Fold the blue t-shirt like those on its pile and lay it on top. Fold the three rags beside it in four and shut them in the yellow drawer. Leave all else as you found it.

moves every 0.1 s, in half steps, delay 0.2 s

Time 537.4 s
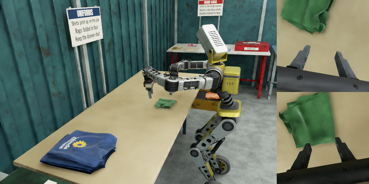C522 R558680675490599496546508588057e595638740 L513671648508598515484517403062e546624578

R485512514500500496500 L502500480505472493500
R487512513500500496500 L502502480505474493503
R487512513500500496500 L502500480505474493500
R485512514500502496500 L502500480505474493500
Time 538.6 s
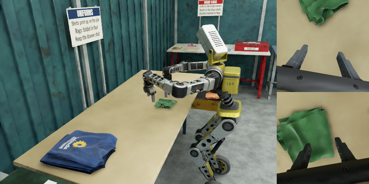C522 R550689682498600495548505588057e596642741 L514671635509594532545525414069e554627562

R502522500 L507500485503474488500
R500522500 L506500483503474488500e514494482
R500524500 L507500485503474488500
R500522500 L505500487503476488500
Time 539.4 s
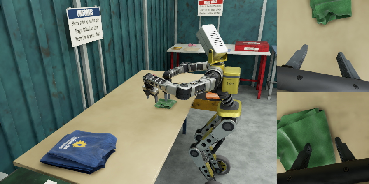C522 R550697682498600495548505588057e597645741 L516671630512591540573519434069e559628556

hold
R500504500
R500508500
R500512500
R500512498
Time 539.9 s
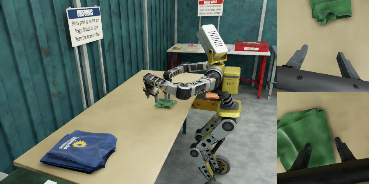C522 R550697682498600495548505588057e597646741 L516671630512591539573519434069e559628556

R500512498
R500512498
R500512500
R500512500
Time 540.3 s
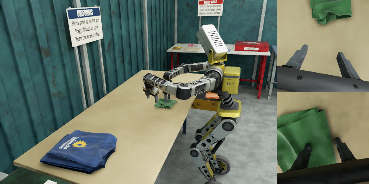C522 R550700682498600495548505588057e597647740 L516671630512591539573519434069e558628556

R500512500
hold
R500512500500502498500
hold
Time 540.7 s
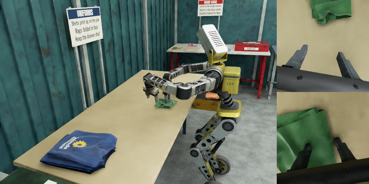C522 R550701682497600496548505588057e597648740 L516671630512591539573519434069e558628556

R500510500
R500508500500500500497
hold
R498508498500500500496
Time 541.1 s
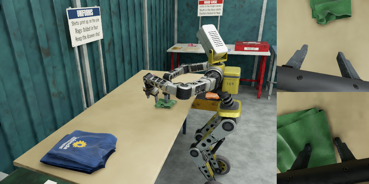C522 R550701682498600496548505587057e597648740 L516671630512591539573519434069e558628556

R498510496
R498510496500500498496
R497508494
R498508496500500500496
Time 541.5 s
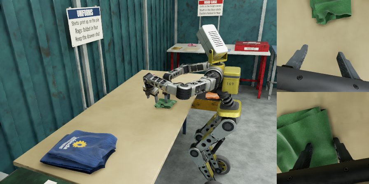C522 R550701681497600495548505587046e597648739 L516671630512591539573519434069e558628556

R498508496
R500508496502500498496
R500510496
R500510496502500498497
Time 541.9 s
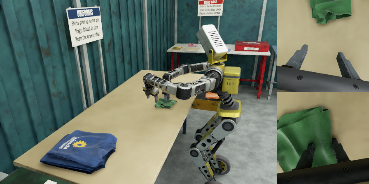C522 R549701680497600495548506587038e596648739 L516671630512591539573519434069e558628556

R498508496
R500508496502500500496
R500510496
R500510498500500498496
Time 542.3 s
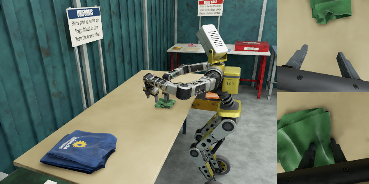C522 R549701679498600495548505587031e596648738 L516671630512591539573519434069e558628556

R498508496500500498500
R500508496502500498496
R500508496
R500508496502500500496
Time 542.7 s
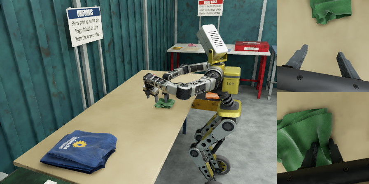C522 R548701679498600495548506587023e595648737 L516671630512591539573519434069e558628556

R498508496
R500508496500500498496
R500508496
R500510496500500498495
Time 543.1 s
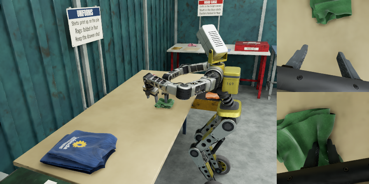C522 R548701678497600496548505587016e595648736 L516671630512591539573519434069e558628556

R498508496
R498508496502500500494
R497508492502500500494
R497508492
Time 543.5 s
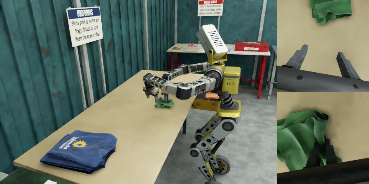C522 R547700677498600495549505587008e595648735 L516671630512591539573519434069e558628556

R497508494
hold
hold
hold
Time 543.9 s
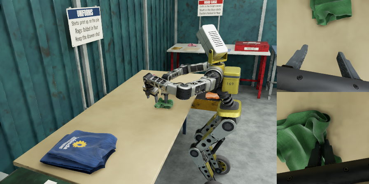C522 R547701676498600496549505587008e594647734 L516671630512591539573519434069e558628556

R500498500
R502484500
R500472498498498500500
R499464494498496502500
R499462494498496502500
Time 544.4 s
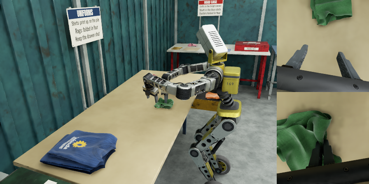C522 R547698676498600496548505587005e594646734 L516671630512591539573519434069e558628556

R501462494498498504500
R499462494498498504500
R499462494498498502500
R501462494498498502500
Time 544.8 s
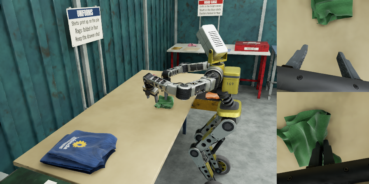C522 R547690674495600494546507588005e593643734 L516671630512591539573519434069e558628556

R502462496498498502500
R506462503496496504500
R513462509494496505500
R515460513494496505500
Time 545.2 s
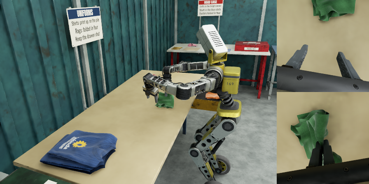C522 R547682674494600493544509589005e593639735 L516671630512591539573519434069e558628556

R515460513495496507500e513482529
R515460511495496507500e513484527
R515460511492496505500e513488525
R515460513492496505500e512490523
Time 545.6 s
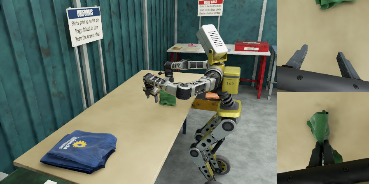C522 R551673676489599488541515590005e596636741 L516671630512591539573519434069e558627556

R515462513494496505500e512488521 L500500500
R511478507e507488513
R502494502e502498504
R500500500500500500500e500504500
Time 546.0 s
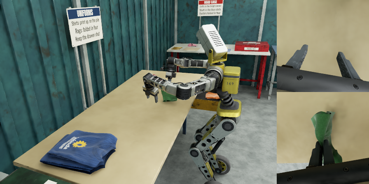C522 R554665679486598483538521590005e598634746 L516671630512591539573519434069e559627556

Re500500500
hold
hold
hold
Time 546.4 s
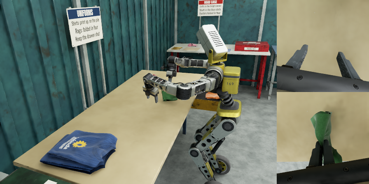C522 R554665679486598483538521590005e598634746 L516671630512591539573519434069e559627556

hold
hold
hold
hold
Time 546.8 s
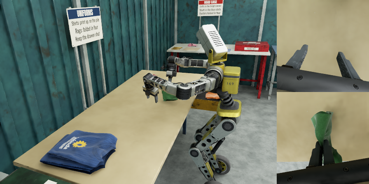C522 R554665679486598484538521590005e598634746 L516671630512591539573519434069e559627556

hold
hold
hold
hold
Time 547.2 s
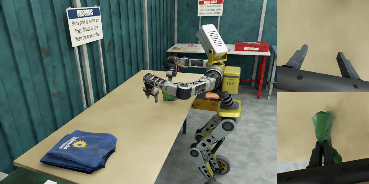C522 R554665679486598484538521590005e598634746 L516671630512591539573519434069e559627556

hold
hold
hold
hold
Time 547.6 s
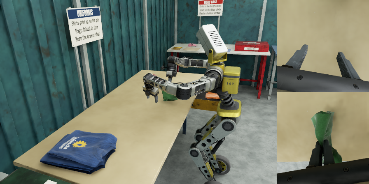C522 R554665679486598484538521590005e598634746 L516671630512591539573519434069e559627556

hold
hold
hold
hold
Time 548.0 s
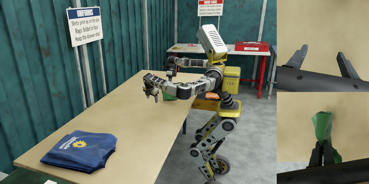C522 R554665679486598484538521590005e598634746 L516671630512591539573519434069e559627556

hold
hold
R518498518496500502500
R536498535492500503500
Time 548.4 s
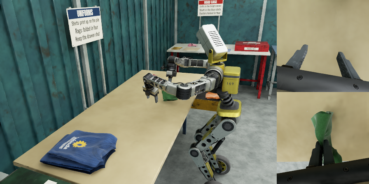C522 R554665679486598484538521590005e598634746 L516671630512591539573519434069e559627556

R545496544490500503500
R544496542492498503500
R542496542492498503500
R542498542492500503500
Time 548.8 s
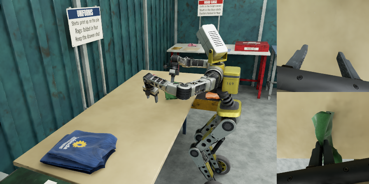C522 R563664687483596478537527589005e607637756 L516671630512591539573519434069e559627556

R543498544492500505500
R544496542492500503500
R544496542490500503500
R544496542490498503500
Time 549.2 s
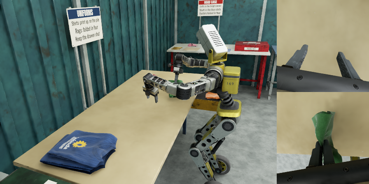C522 R572663696480594472536533587005e620640767 L516671630512591539573519434069e559627556

R542496542492498503500
R542496542492500503500
R542496542492500503500
R544496542492498503500
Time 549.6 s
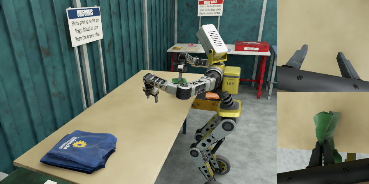C522 R581662705478591466534540585005e636642774 L516671630512591539573519434069e559627556

R544496542492498503500
R542496542492500503500
R542496542492500503500
R544498542490498503500
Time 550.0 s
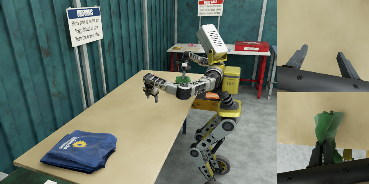C522 R591661714476588460533546582005e655641779 L516671630512591539573519434069e559627556

R548500537490500503500
R553502529490500503500
R555504525490500501500
R555504527490500501500
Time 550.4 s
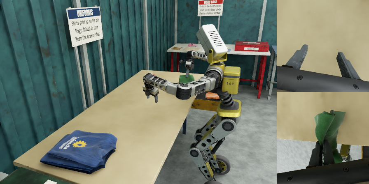C522 R601661722474585454531553579005e678634778 L516671630512591539573519434069e559627556

R555502527490498501500e594444458
R555502527490498501500e582448452
R553502527490500501500e575454448
R555504527490500501500e565462447
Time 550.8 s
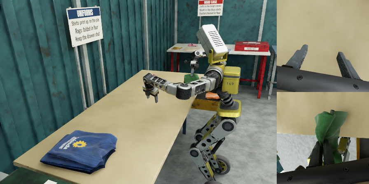C522 R613662728473581448530559575005e699622769 L516671630512591539573519434069e559628556

R555504527490500501500
R555504529490498501500
R555504527490498501500
R555504527490500501500
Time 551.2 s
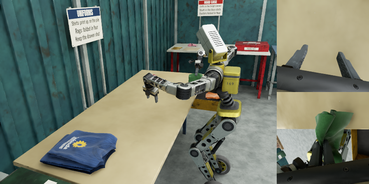C522 R625663733472576441530565570005e712615757 L516671630512591539573519434069e559627556

R555504527490500501500
R553504525490498501500
R552506513
R552510499496500500500
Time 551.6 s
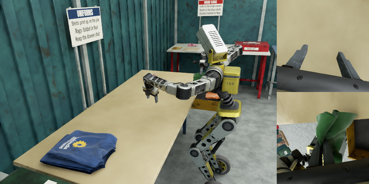C522 R637664739471571436528570565005e719612748 L516671630512591539573519434069e559627556

R552512493496500500500
R550512493
R550512495498500500500
R552510493496500500500
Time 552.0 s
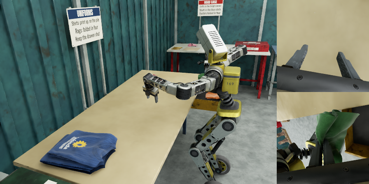C522 R648666738471569434528572563005e724611739 L516671630512591539573519434069e559627556

R552510495
R548514495498498500500
R527530491
R509544489
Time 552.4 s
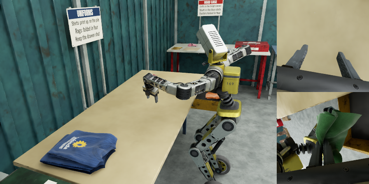C522 R659668737470567432527574562005e728609730 L516671630512591539573519434069e559627556

R499550488
R497552488500500500500
R497552488
R499552490
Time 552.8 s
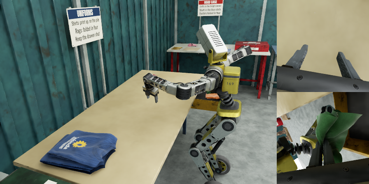C522 R660679734470567432527574561005e728611732 L516671630512591539573519434069e559627556

R499550490e498518516
R499550488
R497548490
R497546492502500498500
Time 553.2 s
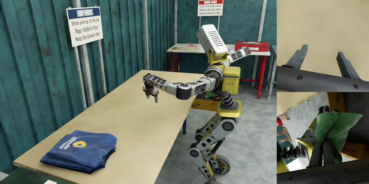C522 R659690732470567432527574561005e727615736 L516671630512591539573519434069e559628556

R497546494504500498500
R497546494
R497546494504500500500
R497542494504500500500
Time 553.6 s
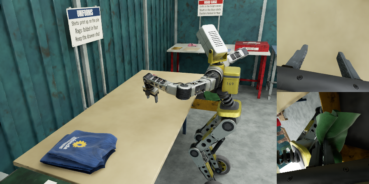C522 R659700730471568433528573562005e725617741 L516671630512591539573519434069e559628556

R498526496
hold
hold
hold
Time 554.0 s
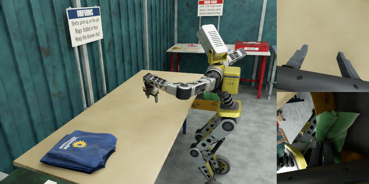C522 R658706729471569434528572564005e723619745 L516671630512591539573519434069e559628556

hold
hold
hold
hold
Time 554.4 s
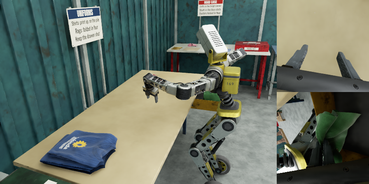C522 R658706729471569434528572564005e723619745 L516671630512591539573519434069e559628556

hold
hold
R502512502502500498500
R502522502504502498500
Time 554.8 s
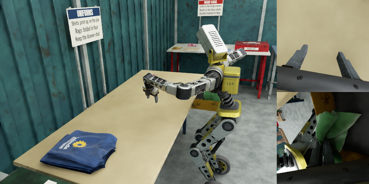C522 R658706729471569434528572564005e723619745 L516671630512591539573519434069e559628556

R502526502504502498500
R503524506504500498500
R505520514506500497500
R510518521508500497500
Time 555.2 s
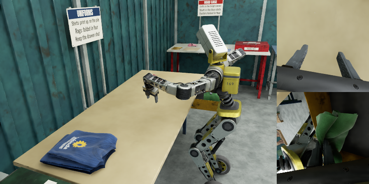C522 R659711730472572436529570565005e722620747 L516671630512591539573519434069e559628556

R513516525508500497500e500506500
R511516527508500497500e504508498
R511516527508500497500e502504500
R513516525506500497500
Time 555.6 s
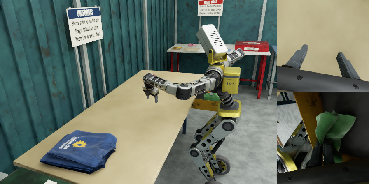C522 R661715735473576440531565569005e722621747 L516671630512591539573519434069e559628556

R513522527508500495500
R513526529510500495500
R513528531512500495500
R513528529510500497500
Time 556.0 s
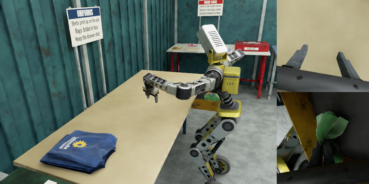C522 R664719741476580445533560573005e720622749 L516671630512591539573519434069e559628556

R513528529510500495500
R513528529510500495500
R511530527512500495500
R511530525512500497500
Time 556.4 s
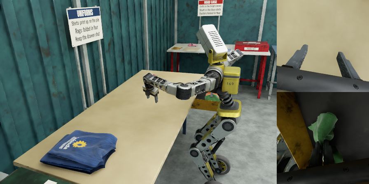C522 R667725747479584451535554577005e719623752 L516671630512591539573519434069e559628556

R510530523510500495500
R511530525510500495500
R510530523510500495500
R510528523510500497500
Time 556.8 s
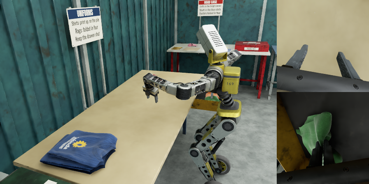C522 R669732753482588457536547581005e716625755 L516671630512591539573519434069e559628556

R505518514
hold
R500500500502500500500
hold
